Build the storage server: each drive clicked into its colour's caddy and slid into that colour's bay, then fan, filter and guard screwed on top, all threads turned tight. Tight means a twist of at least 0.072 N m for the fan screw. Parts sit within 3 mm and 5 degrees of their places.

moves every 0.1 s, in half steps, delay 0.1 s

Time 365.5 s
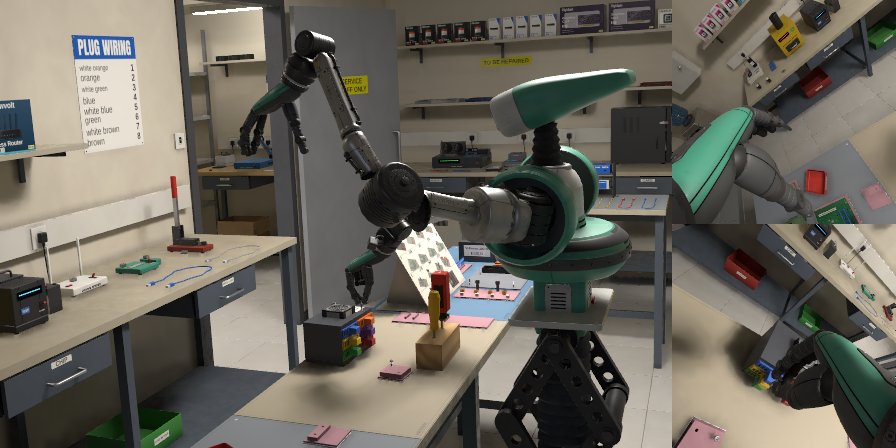C510 R501643776501600500413501549000t515538625i524554626m506553626r490540563l478539557e594590812 L465534669500600500592500461096t515512623i521394624m504394625r487393622l472396602e519553622

R409498557
R425502550
R437502541
R450502531
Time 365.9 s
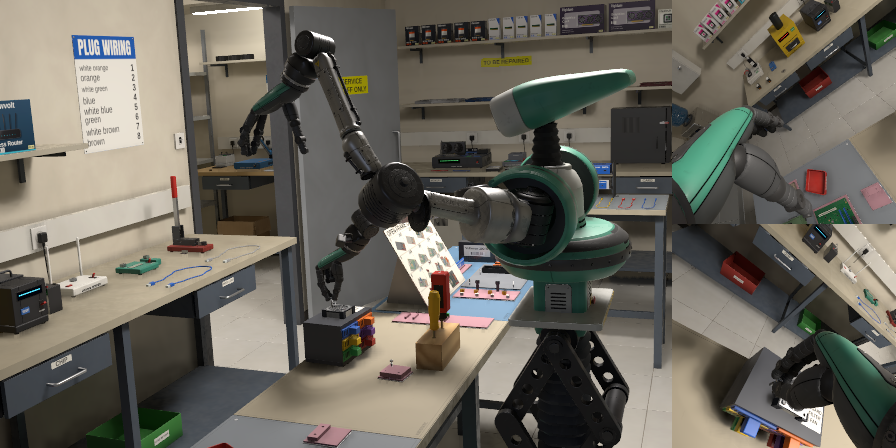C510 R484642786501600499412501548000t515538625i524554626m506553626r490540563l478539557e586589807 L465534669500600500592500461096t515512623i521394624m504394625r487393622l472396602e519553622

R464502524
R480502514
hold
R500500500
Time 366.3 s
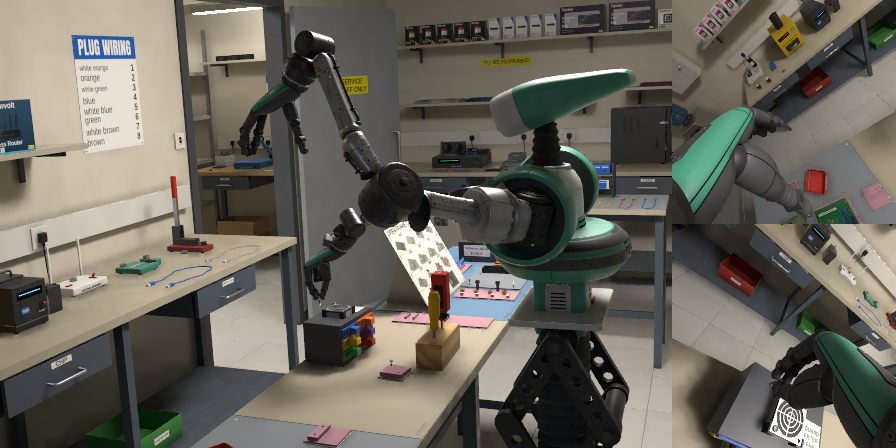C510 R479643789500600500412501548000t515538625i524554626m506553626r490540563l478539557e582589804 L465534669500600500592500461096t515512623i521394624m504394625r487393622l472396602e519553622

hold
hold
hold
R512502517501500504500
R521504532500500508500
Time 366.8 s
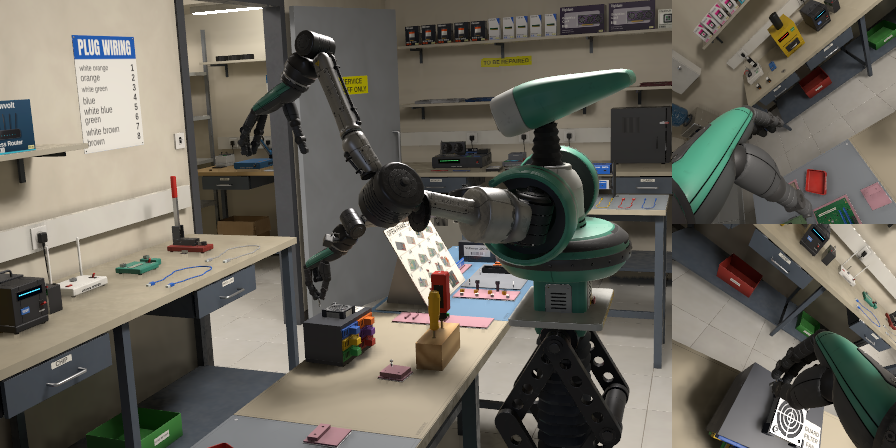C510 R479643789500600500412500548000t515538625i524554626m506553626r490540563l478539557e584590805 L465534669500600500592500461096t515512623i521394624m504394625r487393622l472396602e519553622

R526508539500500510500
R521510532500500510500e537498525
R513514522e524500514
R504514509e509504504
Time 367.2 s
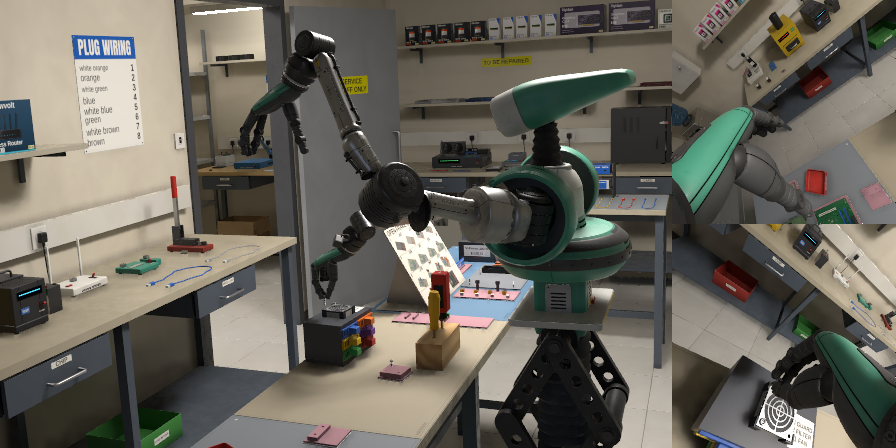C510 R484645796493600500413494548000t515538625i524554626m506553626r490540563l478539557e591590810 L466534670500600500592500461096t515512623i521394624m504394625r487393622l472396602e519553622

R500512502500500500500
hold
hold
hold
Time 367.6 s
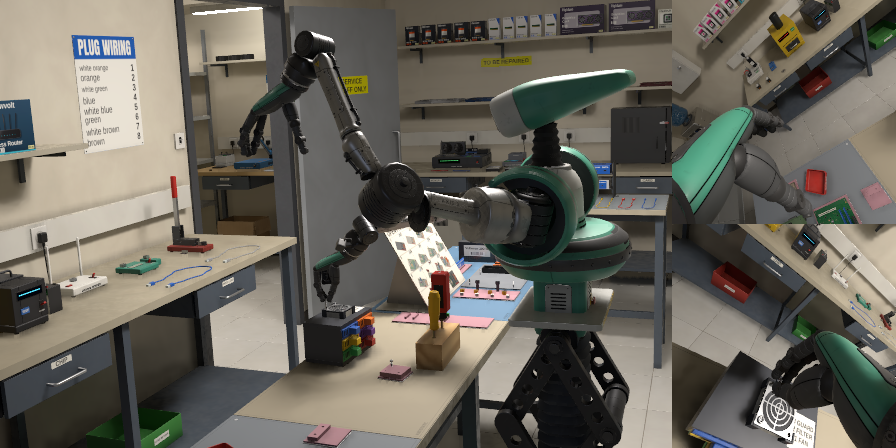C510 R484647797493600500413494548000t515538625i524554626m506553626r490540563l478539557e591591810 L465534669500600500592500461096t515512623i521394624m504394625r487393622l472396602e519553622

hold
R500500500
R500502502500500502500
R500504502
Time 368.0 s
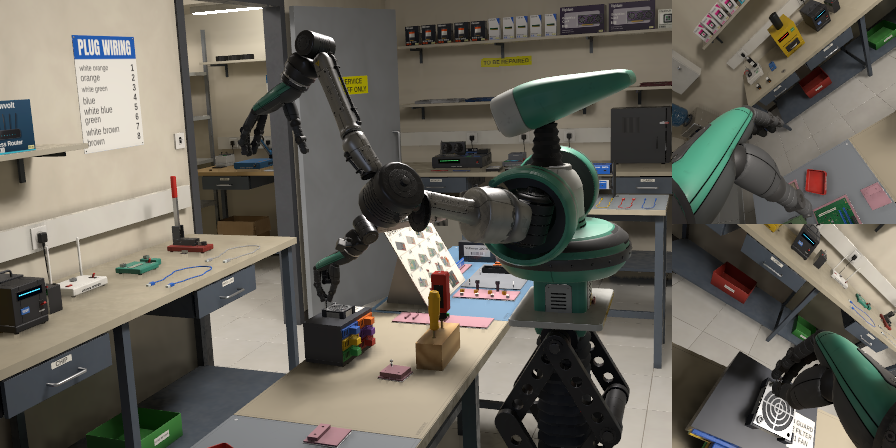C510 R484647797492600500413493548000t515538625i524554626m506553626r490540563l478539557e591591810 L466534669500600500592500461096t515512623i521394624m504394625r487393622l472396602e519553622

hold
R500502502
hold
R500502500
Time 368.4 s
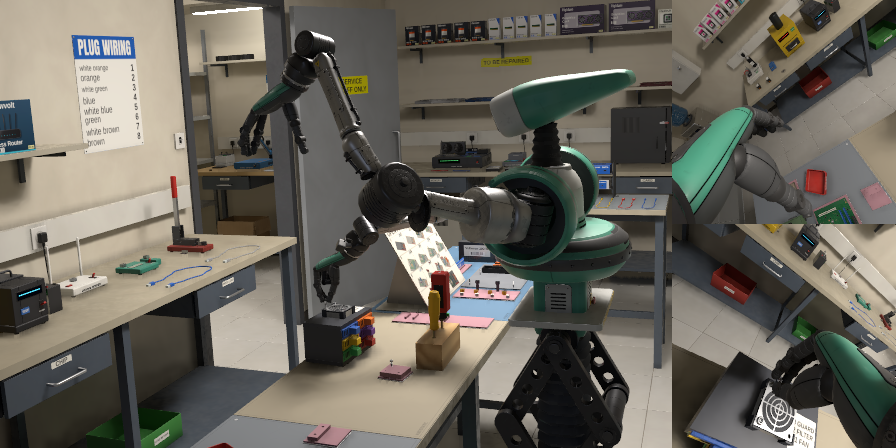C510 R484647798492600500413493548000t515538625i524554626m506553626r490540563l478539557e591591810 L465534669500600500592500461096t515512623i521394624m504394625r487393622l472396602e519553622

R500502500
hold
R502502500
hold
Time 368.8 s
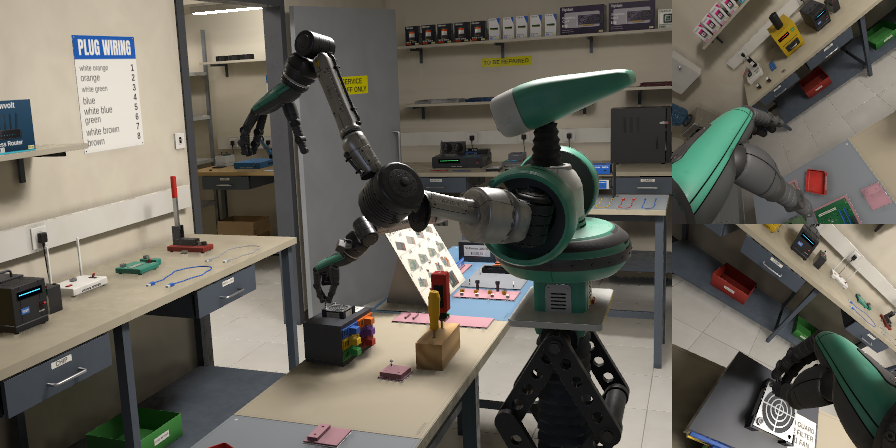C510 R483648798492600500413493548000t515539625i524554626m506553626r490540563l478539557e591592810 L465534669500600500592500461096t515512623i521394624m504394625r487393622l472396602e519553622

R500500500
hold
hold
hold
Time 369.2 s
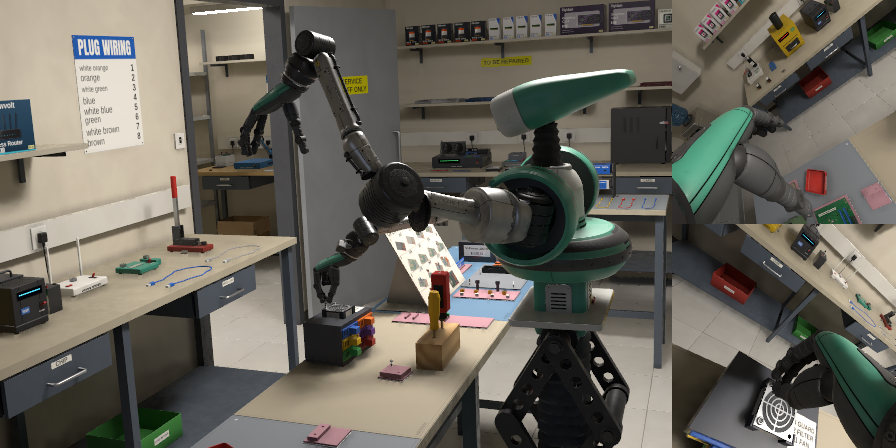C510 R484648798492600500413493548000t515539625i524554626m506553626r490540563l478539557e591592810 L466534669500600500592500461096t515512623i521394624m504394625r487393622l472396602e519553622

hold
hold
R502498500
hold
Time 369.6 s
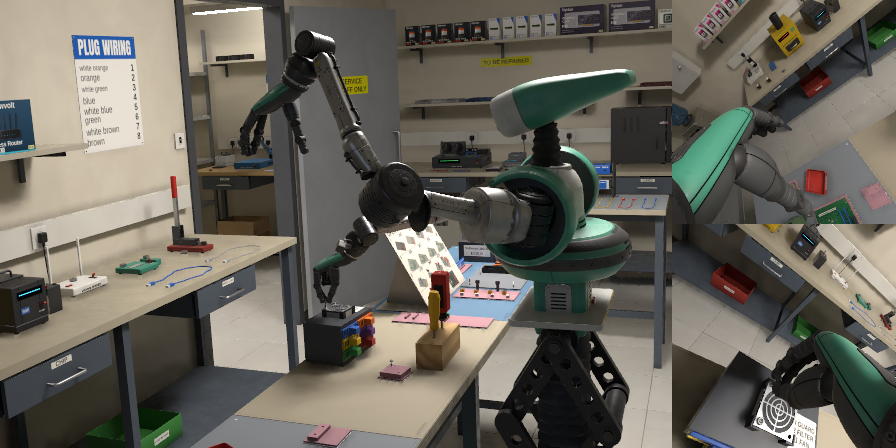C510 R484648798492600500413493548000t515539625i524554626m506553626r490540563l478539557e591592810 L466534669500600500592500461096t515512623i521394624m504394625r487393622l472396602e519553622

R500498502
hold
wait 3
R500500500
hold
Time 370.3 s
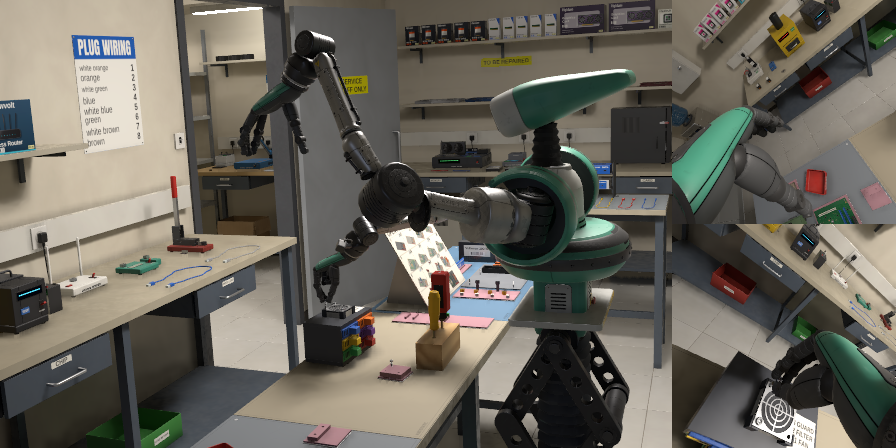C510 R483647798492600500413493548000t515539625i524554626m506553626r490540563l478539557e591591810 L465534669500600500592500461096t515512623i521394624m504394625r487393622l472396602e519553622

R500502500
hold
R500502500
hold
R500500500
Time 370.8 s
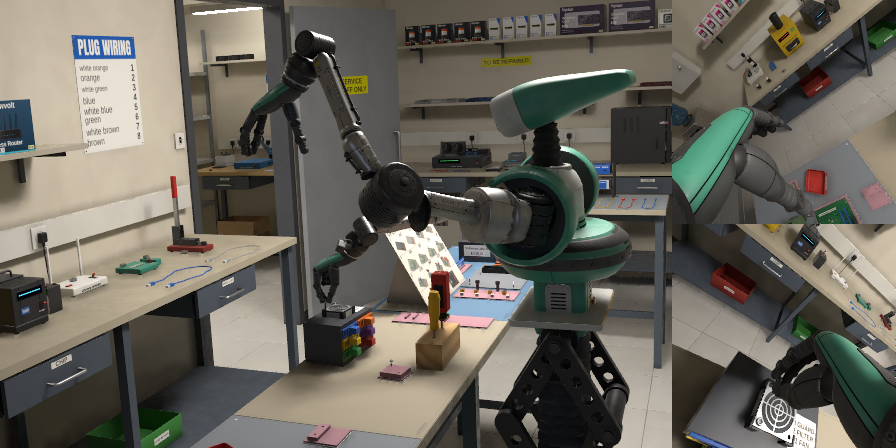C510 R483648798492600500413493548000t515539625i524554626m506552625r490540563l478539557e591592810 L466534669500600500592500461096t515512623i521394624m504394625r487393622l472396602e519553622

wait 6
R500498500
hold
hold
R502498500
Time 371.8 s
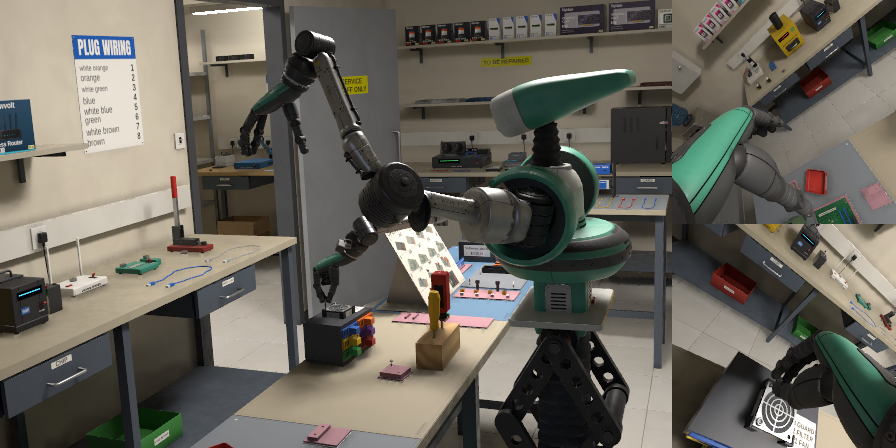C510 R483648798492600500413493548000t515539625i524554626m506552625r490540563l478539557e591592810 L465534669500600500592500461096t515512623i521394624m504394625r487393622l472396602e519553622

hold
hold
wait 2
R500502498
hold
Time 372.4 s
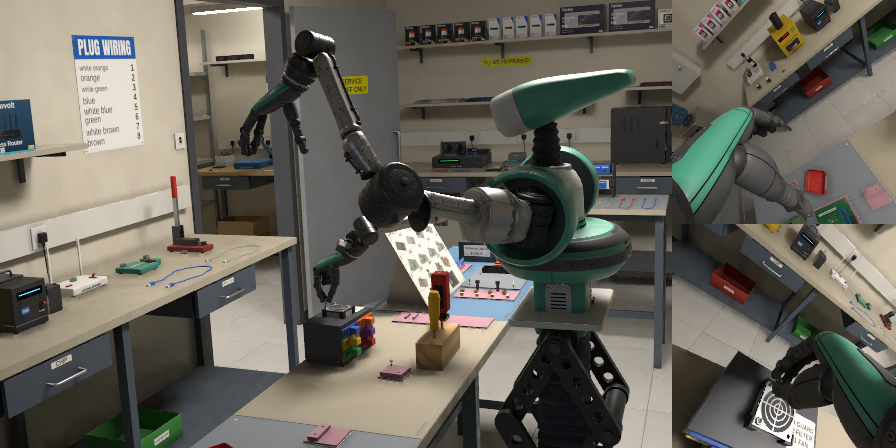C510 R484647798492600500413493548000t515539625i524554626m506552625r490540563l478539557e591592810 L465534669500600500592500461096t515512623i521394624m504394625r487393622l472396602e519553622

hold
R500500500
R500502500
hold
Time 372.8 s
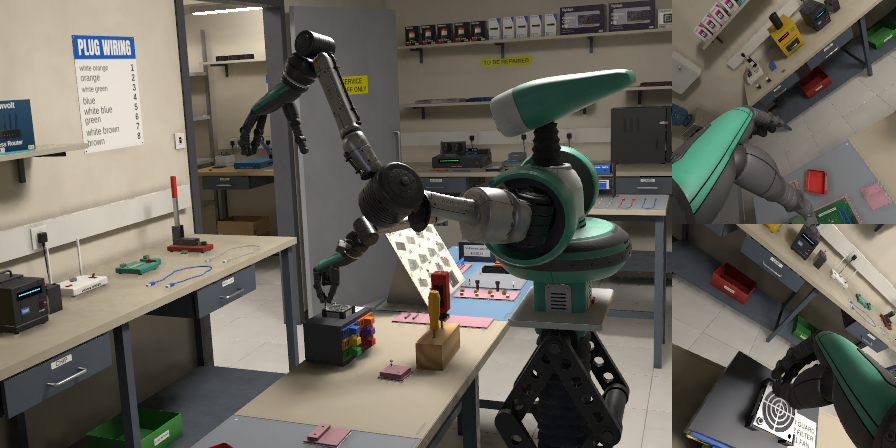C510 R484648798492600500413493548000t515539625i524554626m506552625r490540563l478539557e591592810 L465534669500600500592500461096t515512623i521394624m504394625r487393622l472396602e519553622

R502502500
R502502500
R500502500
R500502500
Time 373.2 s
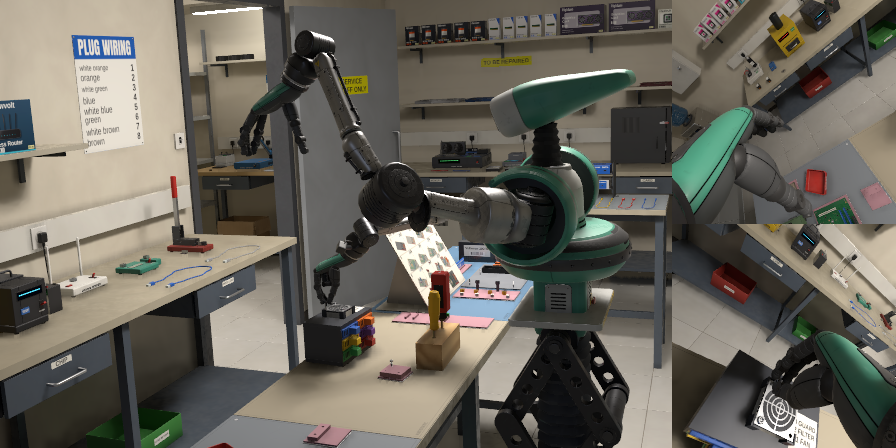C510 R484649798492600500413493548000t515539625i524554626m506552625r490540563l478539557e591592810 L465534669500600500592500461096t515512623i521394624m504394625r487393622l472396602e519553622

R500502500
R500502500
R500502500
R500504500
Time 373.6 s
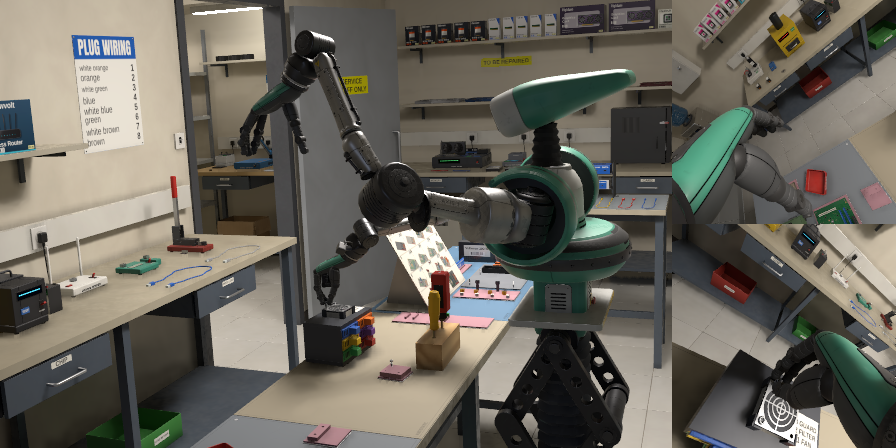C510 R484649798492600500413493548000t515539625i524554626m506552625r490540563l478539557e591592810 L465534669500600500592500461096t515512623i521394624m504394625r487393622l472396602e519553622

R500504500
R500504500
R500506500
R502506500
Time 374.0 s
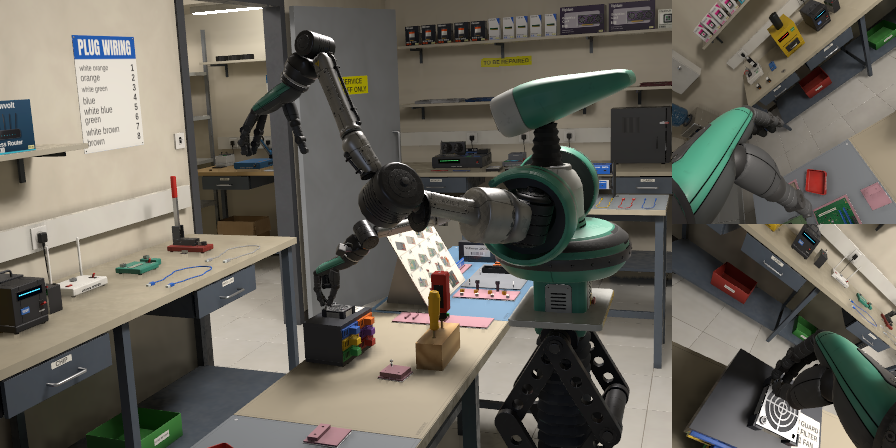C510 R484650798492600500413493548000t515539625i524554626m506552625r490540563l478539557e591593810 L465534669500600500592500461096t515512623i521394624m504394625r487393622l472396602e519553622

R502506500
R500504500
hold
hold
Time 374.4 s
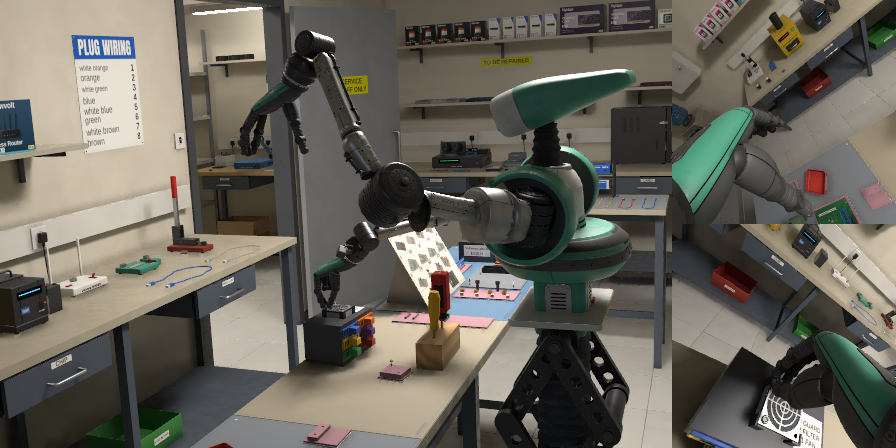C510 R484651798492600500413493548000t515539625i524554626m506552625r490540563l478539557e591593810 L465534669500600500592500461096t515512623i521394624m504394625r487393622l472396602e519553622

hold
Rt501502499i500499500m500499500
Rt500499500i500499500m500499500
Ri500501500m500501500
Rt500498500i500502500m500502500
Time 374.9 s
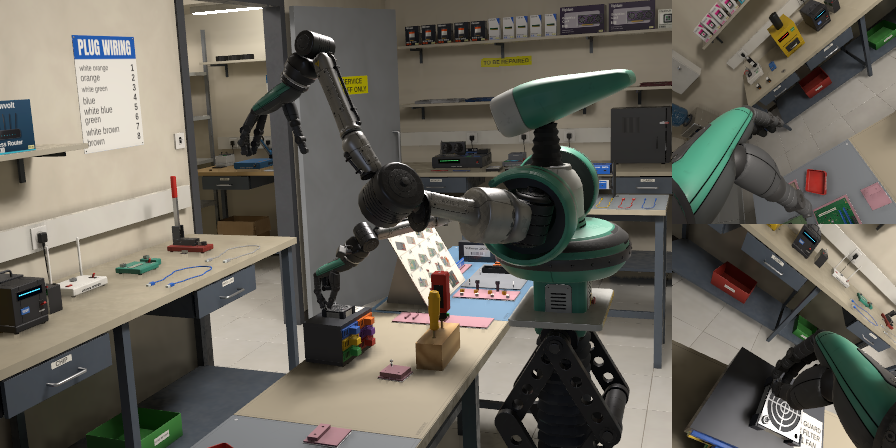C510 R484651798492600500413493548001t515537625i524555626m506552626r490540563l478539557e591593810 L465534669500600500592500461096t515512623i521394624m504394625r487393622l472396602e519553622

Rt500498500i500503500m500503500
Rt500497500i500503500m500503500
Rt500493500i500507500m500509500r500500501l500500501
Rt500495500r500500502l500500502
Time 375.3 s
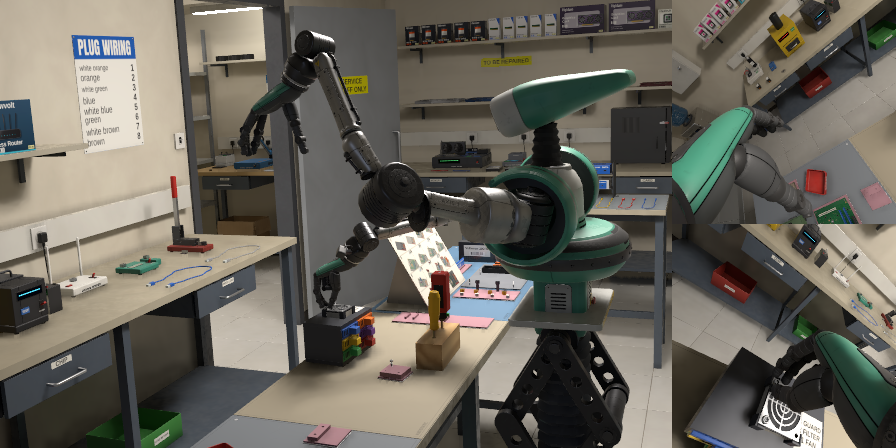C510 R484651798492600500413493548008t515535625i524558626m506556626r490540563l478539557e591593810 L465534669500600500592500461096t515512623i521394624m504394625r487393622l472396602e519553622

hold
Rr500500502
Ri500500499l501500501
hold
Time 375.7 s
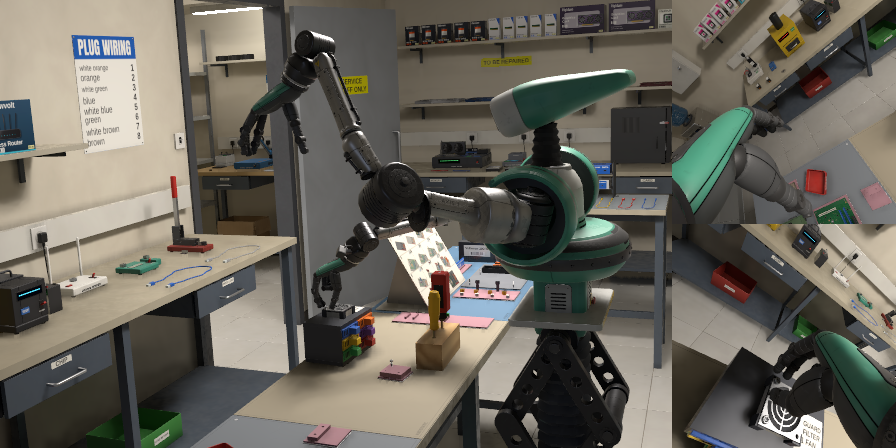C510 R484651798492600500413493548018t515530625i524563626m506563626r490540565l478539559e591593810 L465534669500600500592500461096t515512623i521394624m504394625r487393622l472396602e519553622

R502490500
R502472499t500501499
R515460487
R539456466500500498500
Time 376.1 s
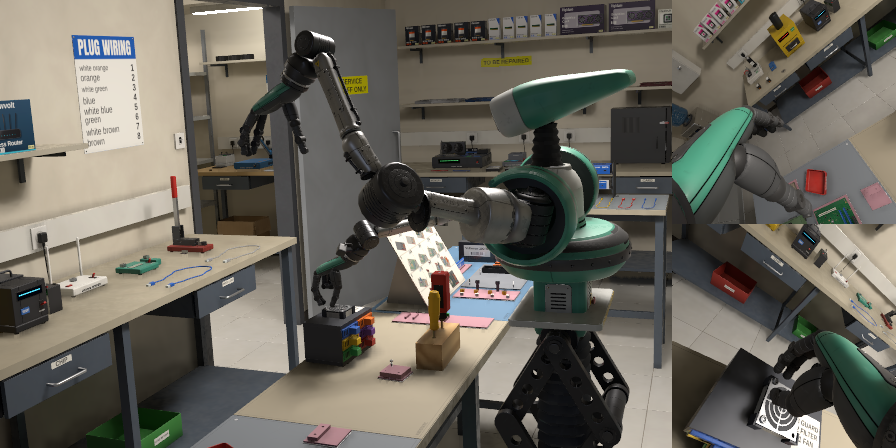C510 R484648798492600500413493548018t515531624i524563625m506563626r490540566l479539559e592592811 L465534669500600500592500461096t515512623i521394624m504394625r487393622l472396602e519553622

R564462447501500496500
R582468431499500496500e538486523
R592480423499500496500e538488521
R597494420499502494500
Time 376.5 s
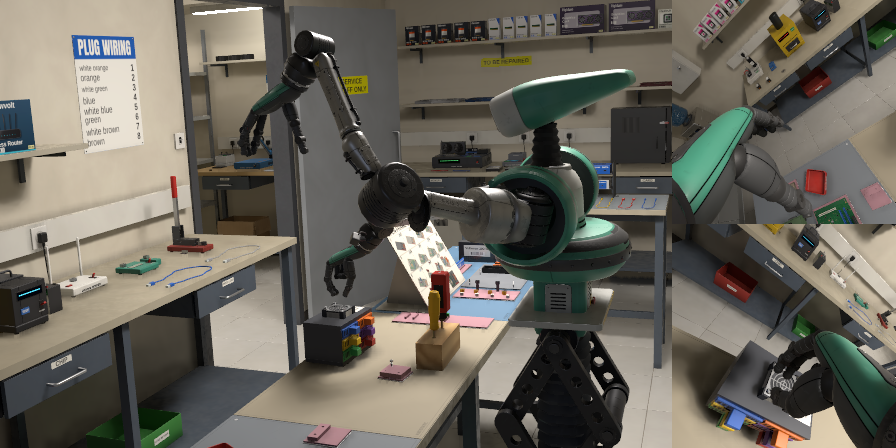C510 R498640786493600500413494548017t515531624i524563625m506563626r490540566l479539559e600589815 L465534669500600500592500461096t515512623i521394624m504394625r487393622l472396602e519553622

R591524425499502494500
R577564434499500494500
R562590447499500494500
R549594458499500494500e505536489
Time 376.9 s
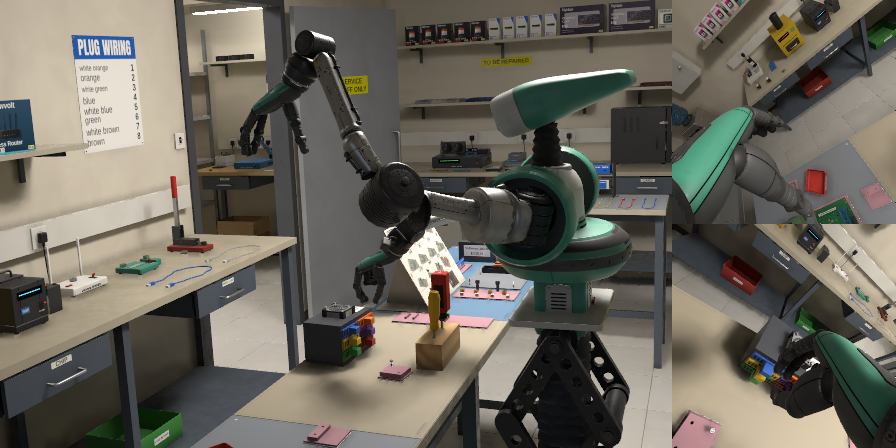C510 R516648771497600500413497549017t515531624i524563625m506563626r490540566l479539559e604595816 L466534669500600500592500461096t515512623i521394624m504394625r487393622l472396602e519553622

R540586468e503530488
R531574474e502526490
R525560479499500498500
R520544484
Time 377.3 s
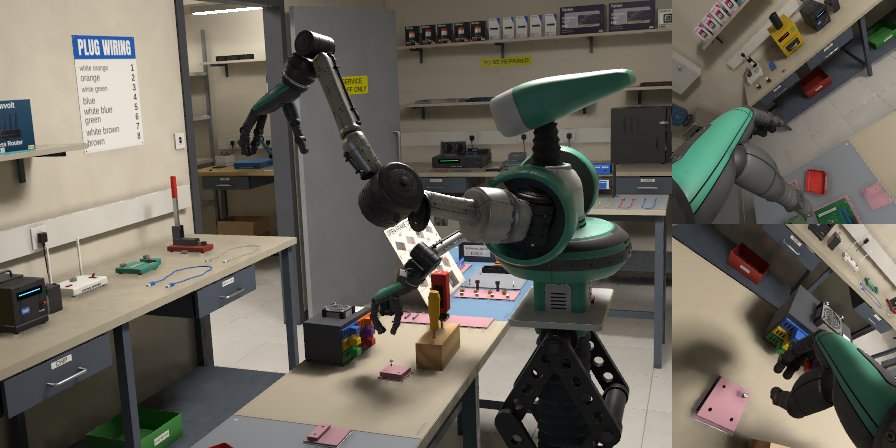C510 R524665765499600500413499549017t515531624i524563625m506563626r490540566l479539559e605600813 L465534669500600500592500461096t515512623i521394624m504394625r487393622l472396602e519553622

R513528489500500498500
hold
hold
hold
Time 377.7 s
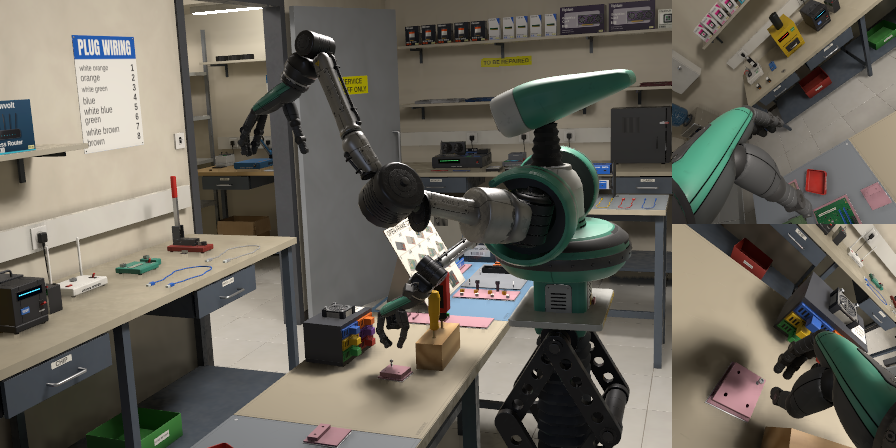C510 R526670763500600500413500549017t515531624i524563625m506563626r490540566l479539559e605602813 L465534669500600500592500461096t515512623i521394624m504394625r487393622l472396602e519553622

R497516495
R494532488
R495536487
R496532491
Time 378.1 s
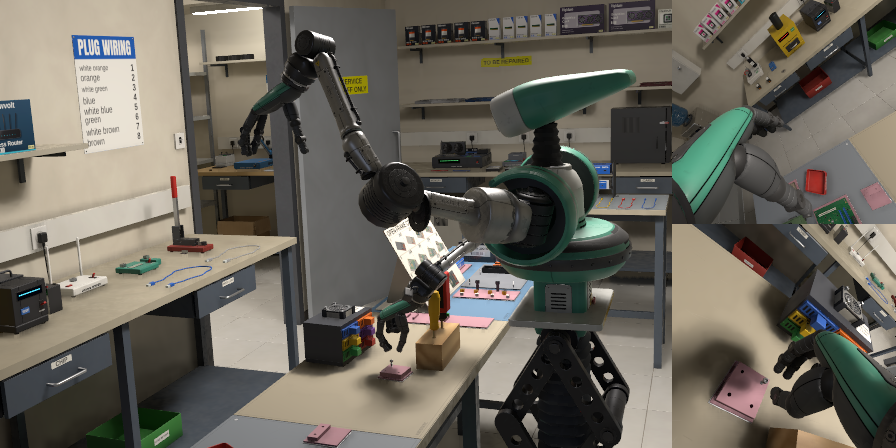C510 R525674762500600500413500549017t515531624i524563625m506563626r490540566l479539559e604605811 L466534669500600500592500461096t515512623i521394624m504394625r487393622l472396602e519553622

R499526496
R502520500
R502510500
R500504500
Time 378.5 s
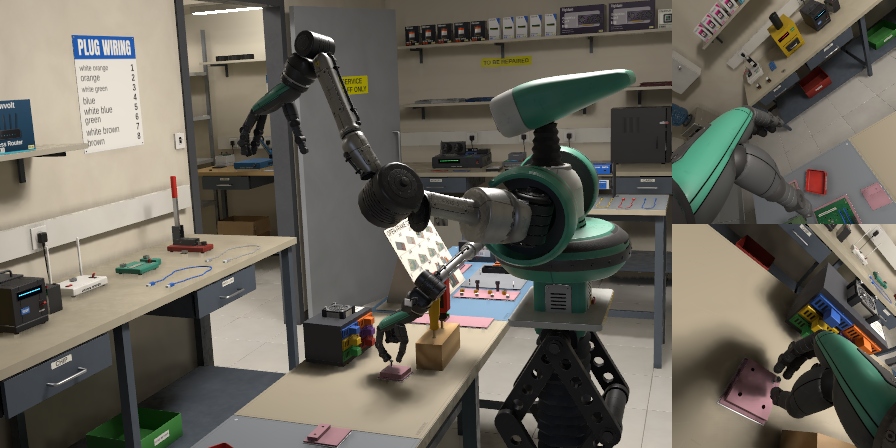C510 R525680761500600500413500549017t515531624i524563625m506563626r490540566l479539559e603607809 L465534669500600500592500461096t515512623i521394624m504394625r487393622l472396602e519553622

hold
hold
Rt500501500i500498500m500496499
R499500498500498500500t500503500i500496500m500494499
hold
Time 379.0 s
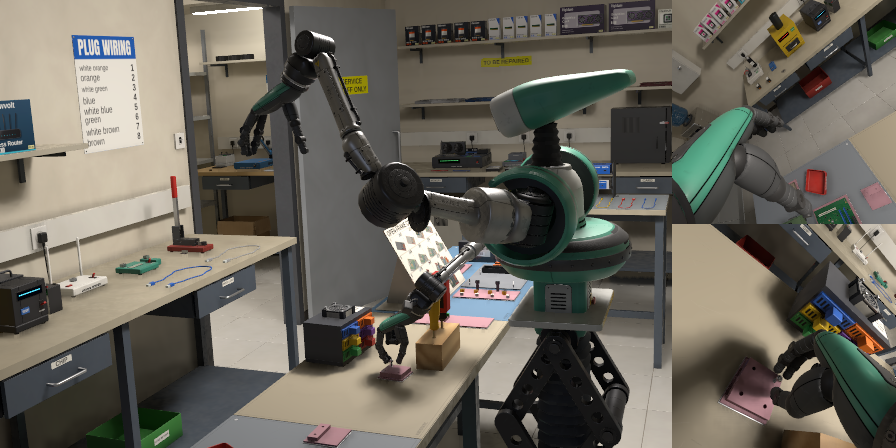C510 R525680761500600500413500549015t515532624i524562625m506561625r490540566l479539559e603607809 L465534669500600500592500461096t515512623i521394624m504394625r487393622l472396602e519553622

Rt500503500i500496500m500495500
Rt500503500i500496500m500496500
Rt500503500i500496500m500496500
Rt500503500i500495500m500495500
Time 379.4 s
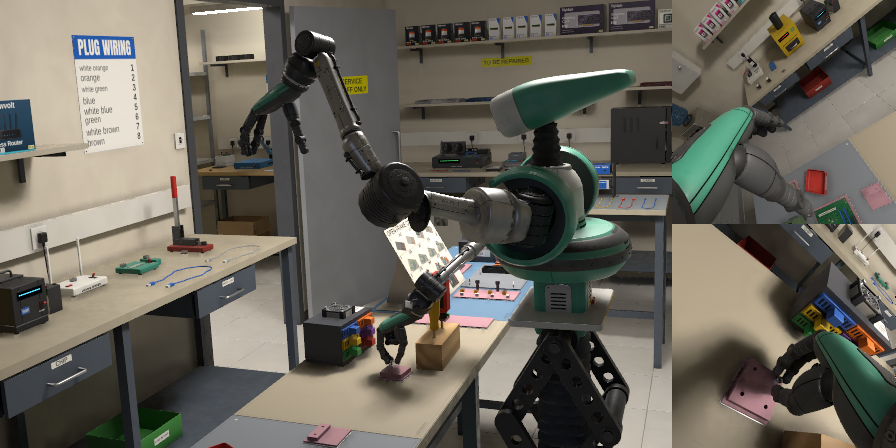C510 R525680760500600500413500549006t515535624i524557625m506555625r490540566l479539559e603607809 L465534669500600500592500461096t515512623i521394624m504394625r487393622l472396602e519553622

Rt500503500i500495500
Rt500504500i499500500
Rt500502499i499499499m500500499r500500499
Rr500500498l500500498
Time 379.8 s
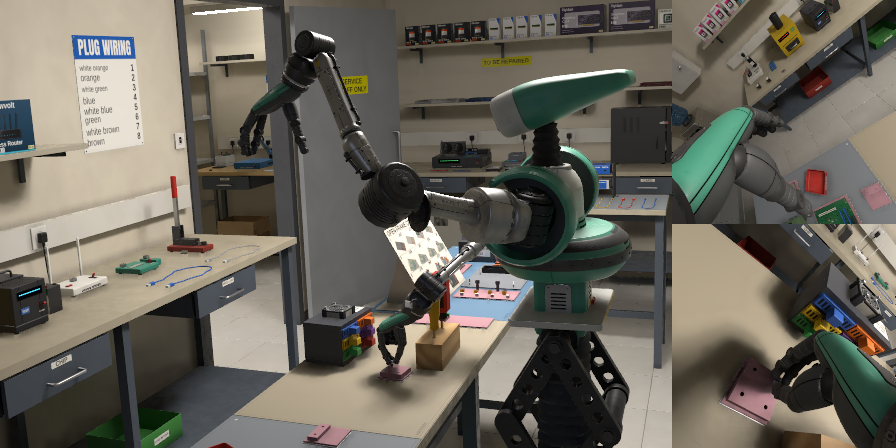C510 R525680761500600500413500549001t515537625i524555626m506552625r490540566l479539559e603607809 L465534669500600500592500461096t515512623i521394624m504394625r487393622l472396602e519553622

Rt500503499i499496499m500499500
Rr500500498
Rm500498500l500500499
R500498500
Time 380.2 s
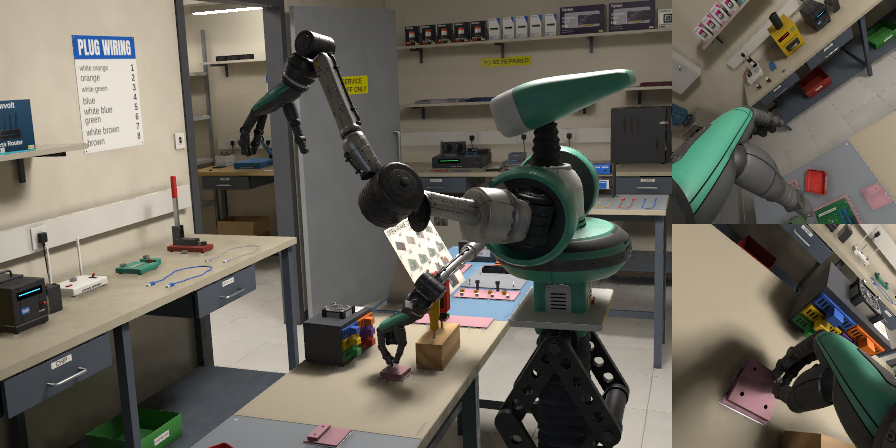C510 R525680761500600500413500549001t515537624i524554626m506552626r490540564l479539558e603607809 L465534669500600500592500461096t515512623i521394624m504394625r487393622l472396602e519553622

R502494500
R502486500
R500470502
R497456503e499478512
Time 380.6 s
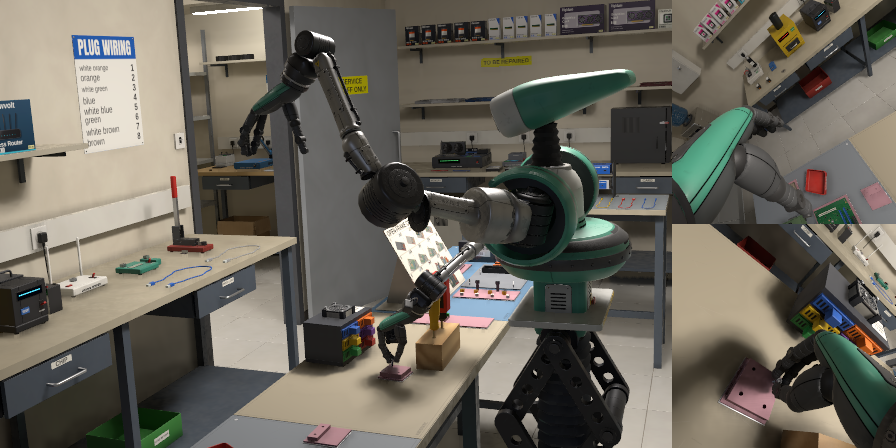C510 R525678761500600500413500549000t515537624i524554626m506551625r490540563l479539557e603606810 L465534669500600500592500461096t515512623i521394624m504394625r487393622l472396602e519553622

R493438513500494500500e504466519
R486420524500490500500e511456525
R482404533500486500500e516448528
R481392539499482498500
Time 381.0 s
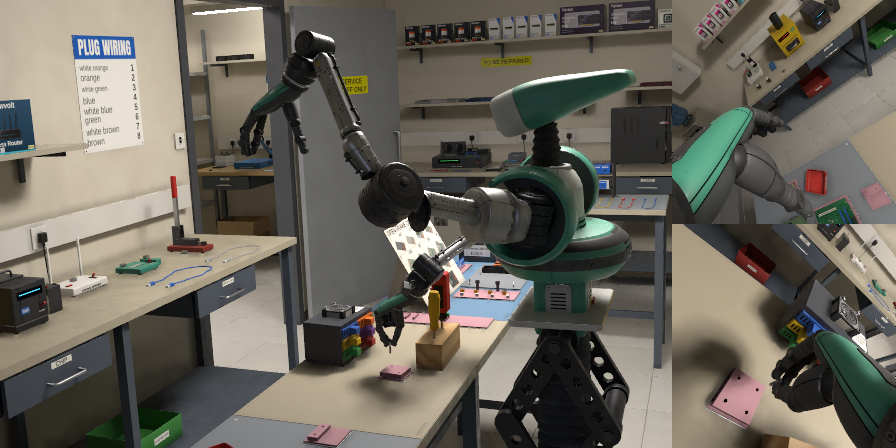C510 R523664764500600500410500544000t515537624i524554626m506551625r490540563l479539557e605597815 L465534669500600500592500461096t515512623i521394624m504394625r487393622l472396602e519553622

R478388542499482498500
R475390546500482500500
R469398554500480500500
R464410568500478500500
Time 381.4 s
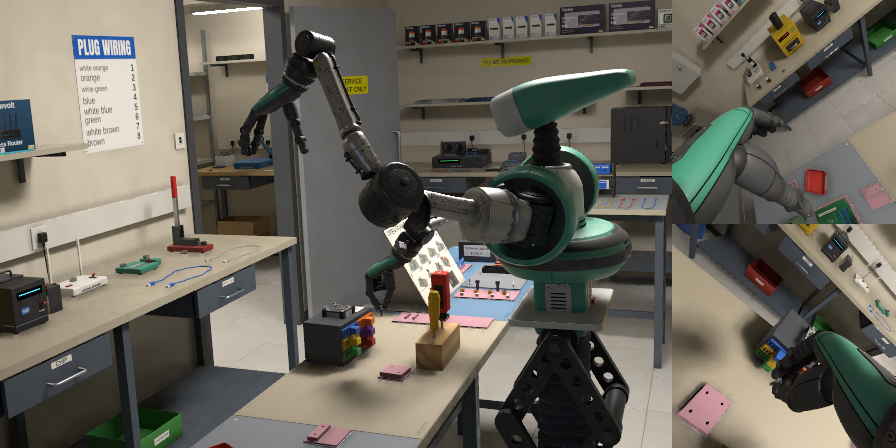C510 R518641773500600500405500532000t515537624i524554626m506551625r490540563l479539557e610587819 L466534669500600500592500461096t515512623i521394624m504394625r487393622l472396602e519553622

R455438586500480500500
R448468599500480500500e507476506
R445488606500480500500
R445498604500482500500
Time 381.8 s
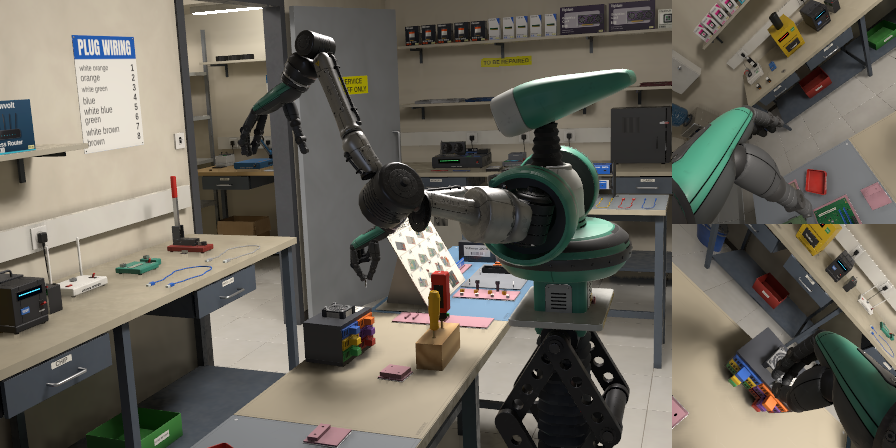C510 R508630792501600500401501517000t515537624i524554626m506551625r490540563l479539557e611582821 L466534669500600500592500461096t515512623i521394624m504394625r487393622l472396602e519553622

R449510595500482502500
R457522580500482502500
R471540555502484500500
R485554529502488500500
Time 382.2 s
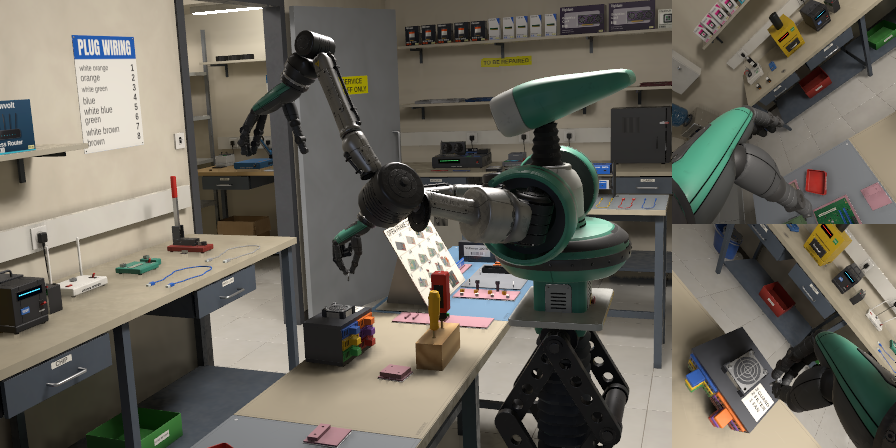C510 R498632810500600499400500504000t515537624i524554626m506551625r490540563l479539557e605583819 L465534669500600500592500461096t515512623i521394624m504394625r487393622l472396602e519553622

R495554511502490500500
R501542502
R500522498
R500508498500498500500
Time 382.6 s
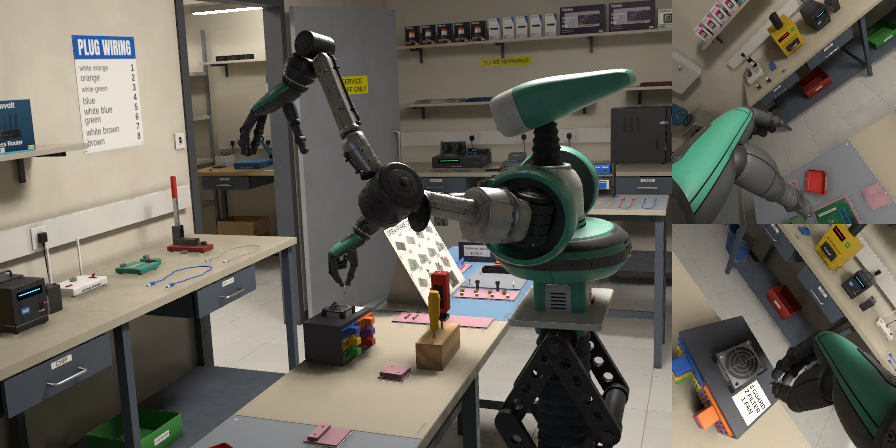C510 R496642813500600500400500498000t515537624i524554626m506551625r490540563l479539557e605587818 L465534669500600500592500461096t515512623i521394624m504394625r487393622l472396602e519553622

hold
hold
R511502480499500504500
R520506459500500508500
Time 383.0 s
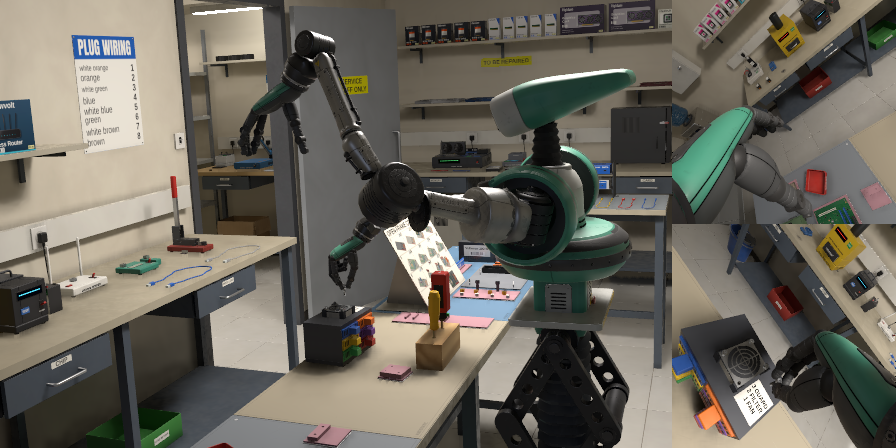C510 R496642812500600500400500497000t515537624i524554626m506551625r490540563l479539557e606587818 L465534669500600500592500461096t515512623i521394624m504394625r487393622l472396602e519553622

R523508452500500510500
R522510458498500508500e527498508
R515514473
R505518489500500502500
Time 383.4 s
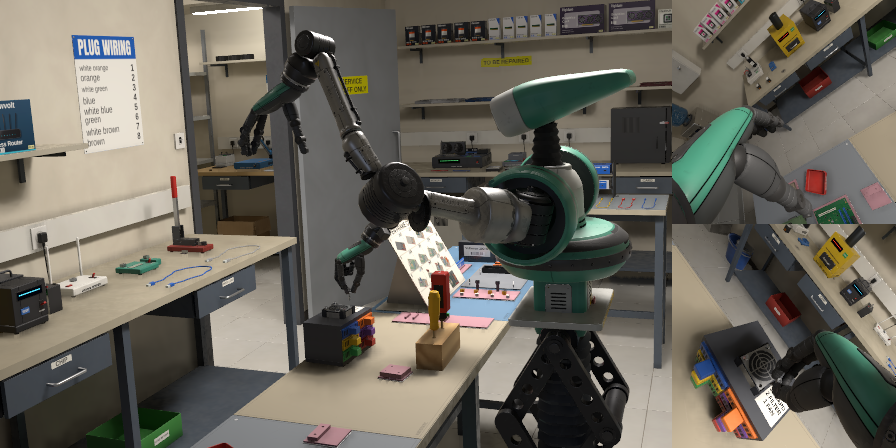C510 R501645803494600499400494497000t515537624i524554626m506551625r490540563l479539557e611587820 L466534669500600500592500461096t515512623i521394624m504394625r487393622l472396602e519553622

R500514498
hold
R500500500
hold
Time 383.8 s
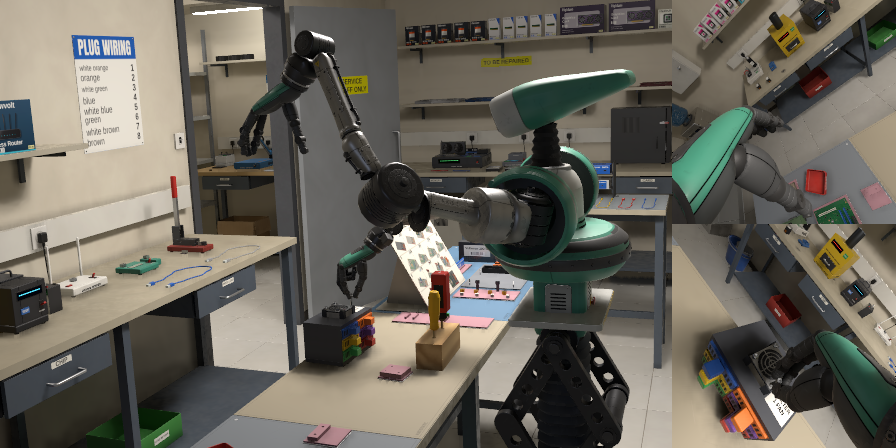C510 R501647803493600499400493498000t515537624i524554626m506551625r490540563l479539557e611588820 L465534670500600500592500461096t515512623i521394624m504394625r487393622l472396602e519553622

hold
R500500500
R498502500
R498504501
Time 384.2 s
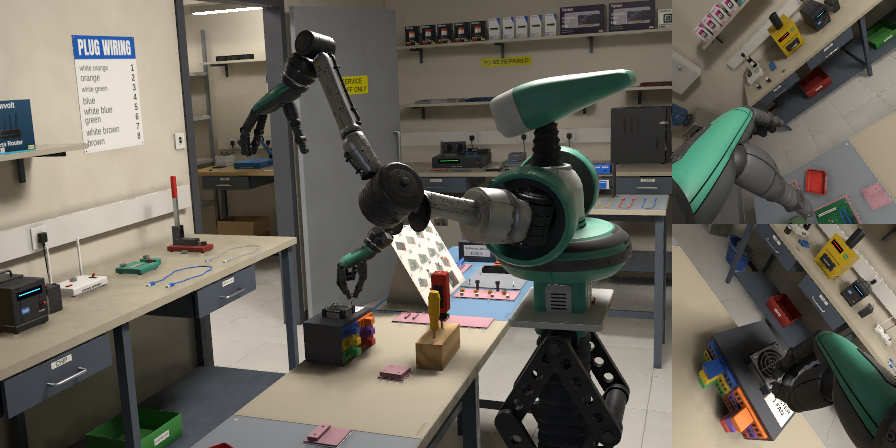C510 R501647803493600499400493498000t515537624i524554626m506551625r490540563l479539557e611588819 L466534669500600500592500461096t515512623i521394624m504394625r487393622l472396602e519553622

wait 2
R500500500
R500502500
hold
R500502500
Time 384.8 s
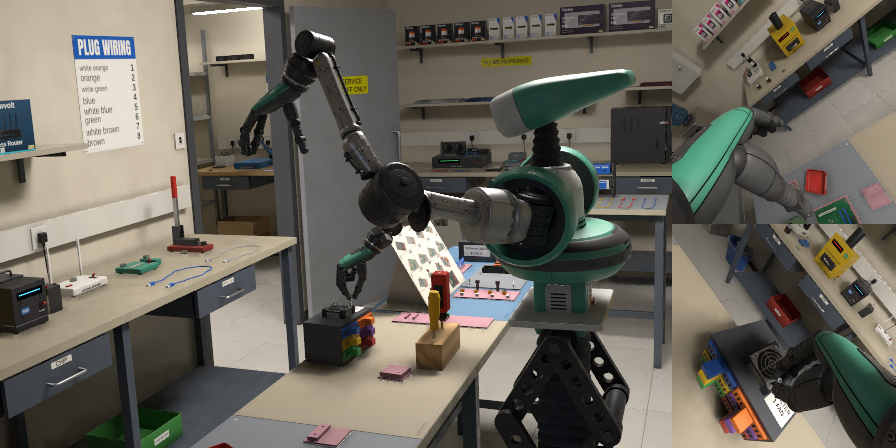C510 R501648803493600499400493498000t515537624i524554626m506551625r490540563l479539557e610588819 L466534669500600500592500461096t515512623i521394624m504394625r487393622l472396602e519553622

hold
R500502500
R500502500
hold
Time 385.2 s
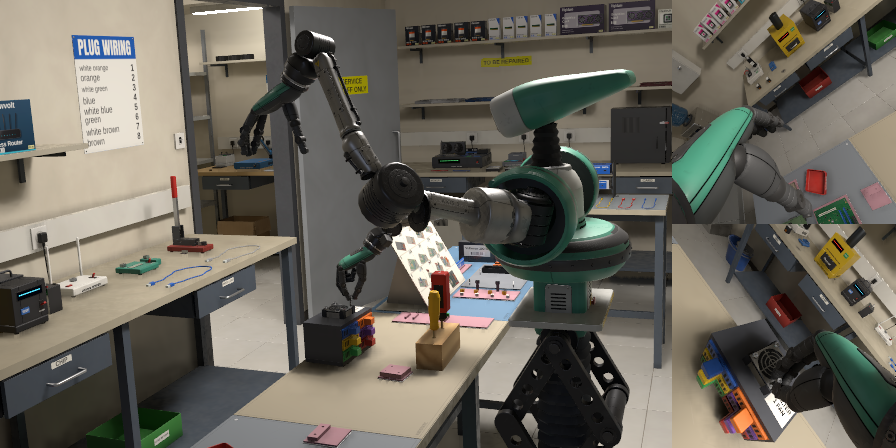C510 R500648803493600499400493498000t515537624i524554626m506551625r490540563l479539557e610588819 L465534669500600500592500461096t515512623i521394624m504394625r487393622l472396602e519553622

R500502500
hold
R500502500
R500502500
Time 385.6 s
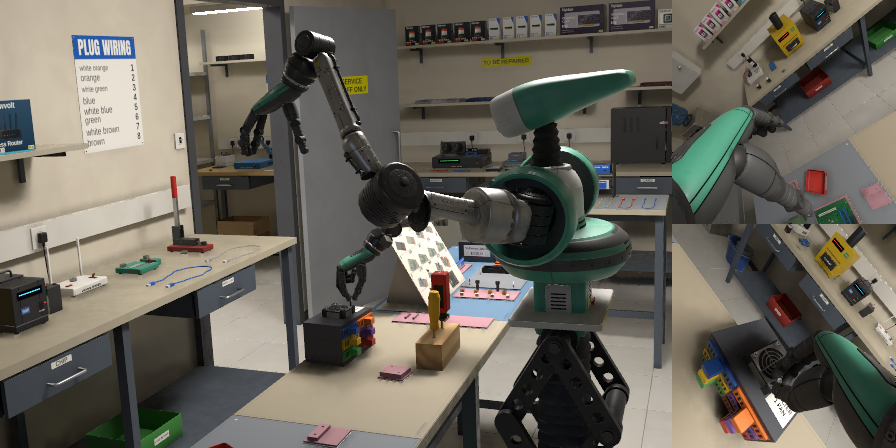C510 R500649803494600499400493498000t515537624i524554626m506551625r490540563l479539557e610589819 L465534669500600500592500461096t515512623i521394624m504394625r487393622l472396602e519553622

hold
R502502499
R502504499
R500506500
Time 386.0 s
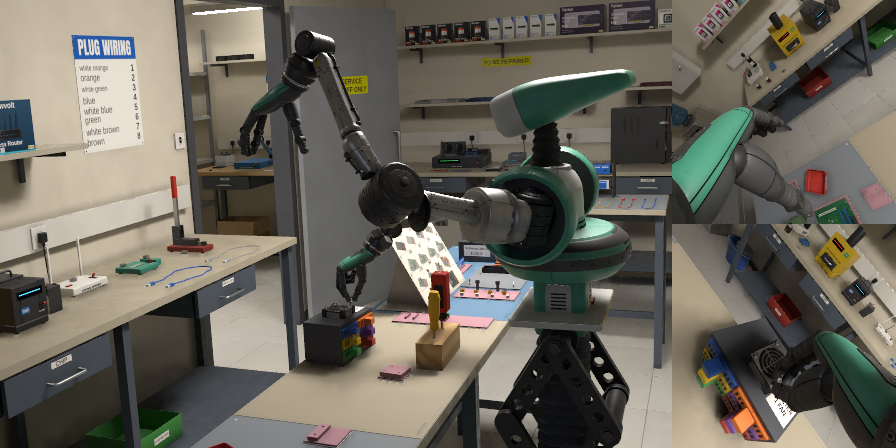C510 R501649803494600499400494498000t515537624i524554626m506551625r490540563l479539557e610589819 L465534669500600500592500461096t515512623i521394624m504394625r487393622l472396602e519553622

hold
R500504500
R500506500
R500506500
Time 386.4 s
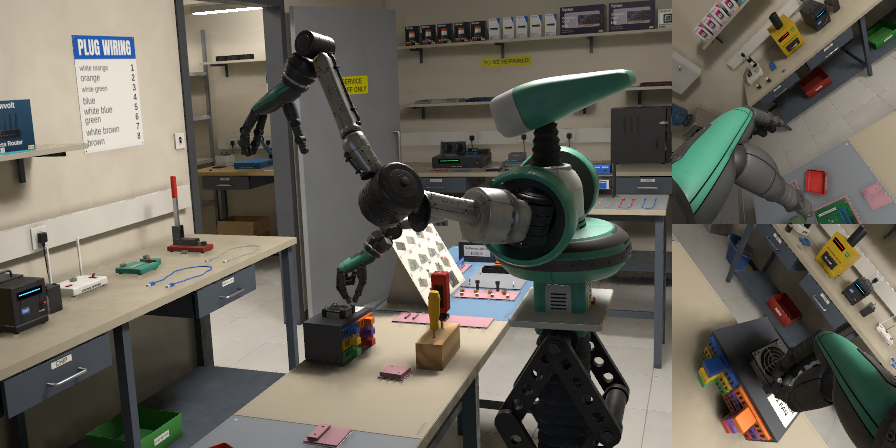C510 R501650803494600499400494498000t515537624i524554626m506551625r490540563l479539557e610589819 L465534669500600500592500461096t515512623i521394624m504394625r487393622l472396602e519553622

R500506500
hold
hold
hold
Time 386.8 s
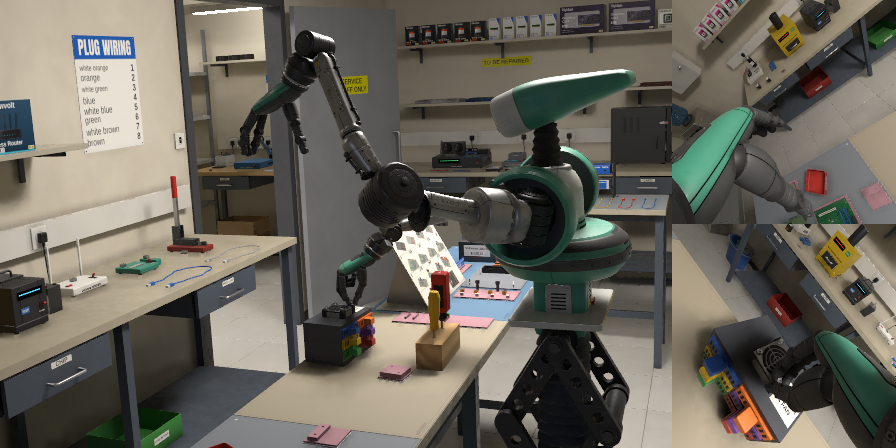C510 R500652803493600499400493497000t515537624i524554626m506551625r490540563l479539557e610590819 L465534669500600500592500461096t515512623i521394624m504394625r487393622l472396602e519553622

Rt501502500i500499500
Rt501500500i500499500m500499500
Rt500499500i500501500m500501500
Rt499498500i500502500m500502500
